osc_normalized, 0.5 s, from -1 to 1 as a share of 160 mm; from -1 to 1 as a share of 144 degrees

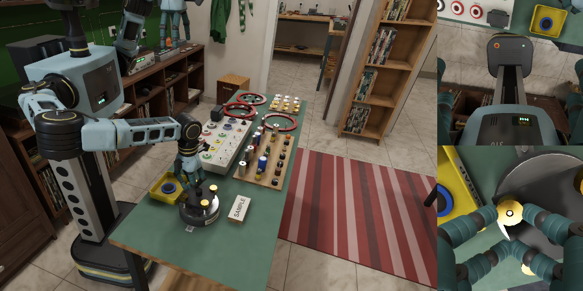R 503 -212 101, 0 0 -100, 87 -50 0, 17, tips 18 -17 130, 19 17 131, -19 5 126, -19 -5 126. L 412 0 510, 0 0 -100, 0 -100 0, 112, tips 19 66 131, 19 -66 131, -19 -66 131, -19 66 131. Base. Camera 703 -811 680, -14 82 -56, 98 19 3

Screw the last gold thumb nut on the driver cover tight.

[-0.056, 0.094, 0.002, -0.001, -0.002, -0.386, 0.96, -0.001, -0.023, 0.019, 0.000, 0.030, 0.028, 0.000, 0.028, 0.025, 0.000, -0.028, 0.026, 0.000, 0.000, 0.000, 0.000, 0.000, 0.000, -1.00, 0.000, 0.000, 0.000, 0.000, 0.000, 0.000, 0.000, 0.000, 0.000, 0.000, 0.000, 0.000, 0.000, 0.000, 0.000]
